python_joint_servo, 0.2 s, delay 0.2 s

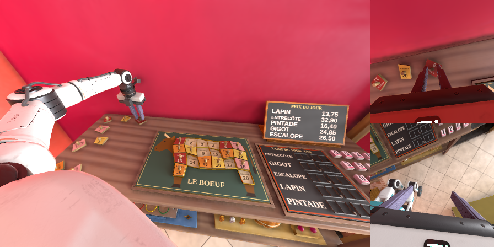R joints -5 115 31 109 -57 103 -149, 335 -382 269, 0 0 -100, 0 -100 0, 128. L joints 84 75 -86 63 87 -78 14, 478 637 33, 15 8 -99, 43 -90 0, 28. Torso joints 266. Base. Head 36 38. Camera 140 51 467, 64 46 -62, 59 -81 0
right.servo_j([-0.086, 2.004, 0.542, 1.909, -1.001, 1.805, -2.594])
right.gripper.move(0.128)
left.servo_j([1.469, 1.308, -1.509, 1.100, 1.519, -1.360, 0.246])
left.gripper.move(0.028)
torso.move(0.266)
base.move(0.000, 0.000, 0.000)
head.move(0.628, 0.663)

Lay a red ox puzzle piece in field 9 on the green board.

left.servo_j([1.457, 1.308, -1.511, 1.098, 1.523, -1.345, 0.245])
left.gripper.move(0.000)
head.move(0.626, 0.663)
